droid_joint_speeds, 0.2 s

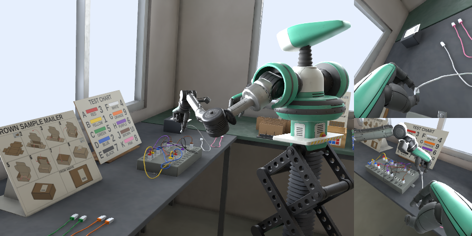R joints 61 36 -63 123 71 -61 41, 345 83 200, -36 35 -86, 69 72 1, 10, tips 15 29 124, 15 64 125, 7 43 74, -10 41 66, -21 39 60. L joints 21 58 -15 110 63 -61 -2, 513 283 118, 7 -4 -100, -89 45 -8, 1, tips 13 -35 124, 16 -58 126, 7 -45 62, -10 -43 56, -22 -41 51. Torso joints 260. Base. Camera -1125 1715 635, 75 -63 -21, -64 -77 6

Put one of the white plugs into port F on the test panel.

[-0.01, 0.00, -0.01, -0.01, -0.01, 0.01, -0.01, 0.90, 0.000, 0.000, 0.000, 0.000, 0.000, 0.000, 0.000, 0.000, 0.000, 0.000, 0.000, 0.000, 0.000, 0.000, 0.000, -0.98, 0.28, 1.06, 0.04, 0.36, 0.16, 0.78, 1.00, 0.000, 0.000, 0.000, 0.000, 0.000, 0.000, 0.000, 0.000, 0.000, 0.000, 0.000, 0.000, 0.000, 0.000, 0.000, 0.006, 0.000, 0.000, 0.00]
